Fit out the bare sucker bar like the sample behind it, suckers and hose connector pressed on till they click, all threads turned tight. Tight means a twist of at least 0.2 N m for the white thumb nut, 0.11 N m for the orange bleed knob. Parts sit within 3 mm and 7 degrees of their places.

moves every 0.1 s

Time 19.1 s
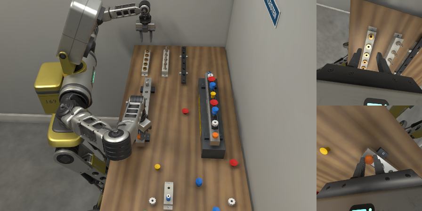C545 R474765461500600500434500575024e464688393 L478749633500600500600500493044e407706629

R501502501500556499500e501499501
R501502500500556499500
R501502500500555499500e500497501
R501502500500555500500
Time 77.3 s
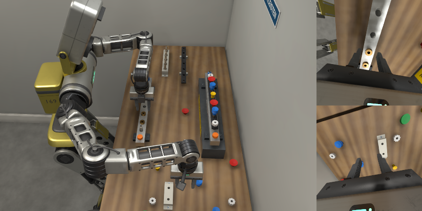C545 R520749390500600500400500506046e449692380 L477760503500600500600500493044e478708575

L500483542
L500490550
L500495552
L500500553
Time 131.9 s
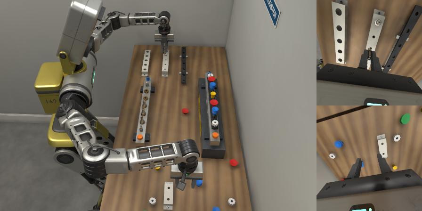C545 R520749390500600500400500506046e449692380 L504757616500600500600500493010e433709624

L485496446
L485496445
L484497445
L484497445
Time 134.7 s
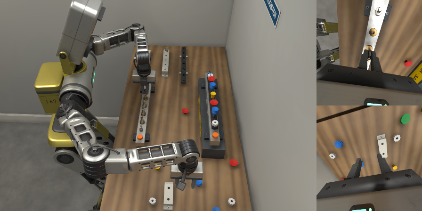C545 R520749390500600500400500506046e449692380 L479758527500600500600500493010e467712598

L500511500
L500511500
L500511500
L500507500
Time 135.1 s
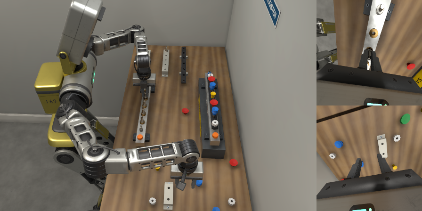C545 R520749390500600500400500506046e449692380 L479763527500600500600500493010e467715598

hold
hold
L500500500500500500513
hold
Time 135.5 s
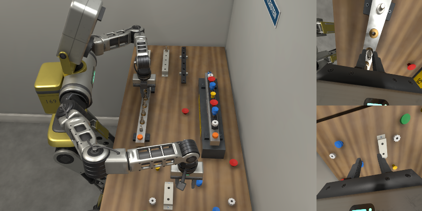C545 R520749390500600500400500506046e449692380 L479763527500600500600500493023e467715598

hold
hold
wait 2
L500485500
L500472501500500500509
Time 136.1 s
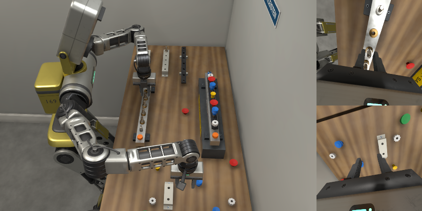C545 R520749390500600500400500506046e449692380 L479759527500600500600500494023e467714598

L503473510
L506484522
L510494537
L512499547
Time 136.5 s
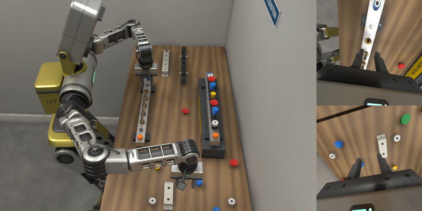C545 R520749390500600501400500506046e449692380 L482753539500600500600500493032e462710605

L513502552
L513503553
L514503553
L514502552
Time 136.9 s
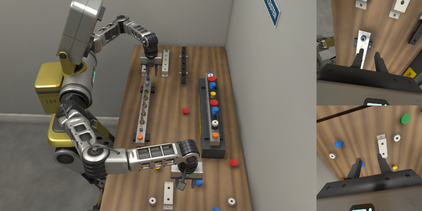C545 R520749390500600501400500506046e449692380 L488754561500600500600500493032e447711617

L514503552
L513503553e474494513
L513502553
L514502552
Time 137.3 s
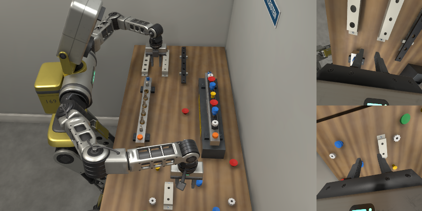C545 R520749390500600500400500506046e449692380 L493755584500600500600500494032e435709623

L514503552
L514503552
L513503552
L513503553
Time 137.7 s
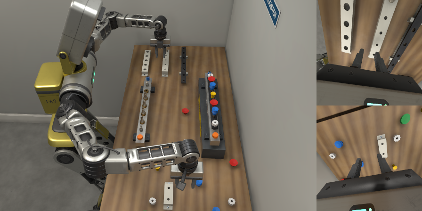C545 R520749390500600500400500506046e449692380 L499756606500600500600500494032e431709625

L514502553
L514502552
L514503551
L513505549
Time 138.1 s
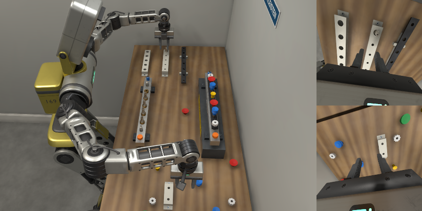C545 R520749390500600500400500506046e449692380 L505758629499600499600500494032e433710624

L511508540
L508512528
L505518514
L502522504
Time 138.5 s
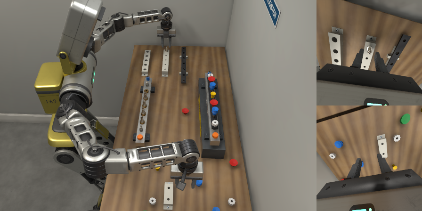C545 R520749390500600500400500506046e449692380 L508764639500600499600500493032e438711622

L500520500501500500500
L500515500
L501508500
hold
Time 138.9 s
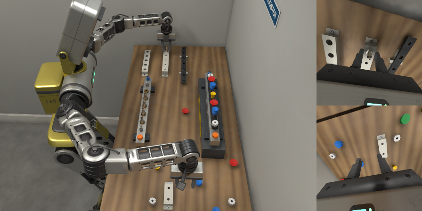C545 R520749390500600500400500506046e449692380 L508769639500600500600500493032e438713622

hold
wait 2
L501500500500500500468
hold
hold
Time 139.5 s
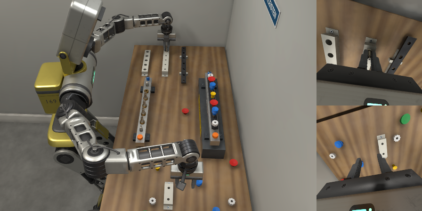C545 R520749390500600500400500506046e449692380 L508769639500600500600500493010e439713622

hold
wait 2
L500484500
L499470498
L497470490
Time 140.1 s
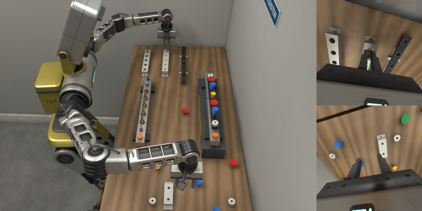C545 R520749390500600500400500506046e449692380 L508763639500600500600500493010e438711622

L494480480
L490487467
L487489456e483494507
L486491451
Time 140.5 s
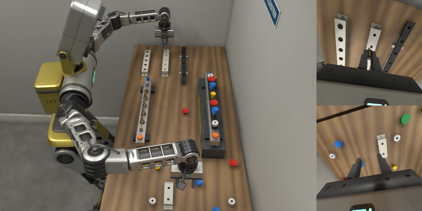C545 R520749390500600500400500506046e449692380 L504756626500600501600500493010e433709624

L486493449
L485494449
L485493449
L486492449
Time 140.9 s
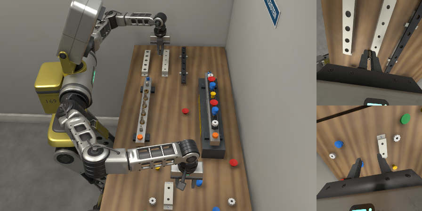C545 R520749390500600500400500506046e449692380 L498753604500600501600500493010e430708625

L486493448
L486493448
L485493449
L485493449
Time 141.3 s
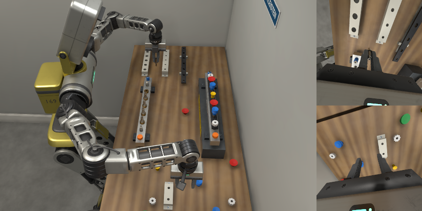C545 R520749390500600500400500506046e449692380 L492750582500600501600500493010e434708624

L486493450e522496491
L486493449
L485494449
L485498449
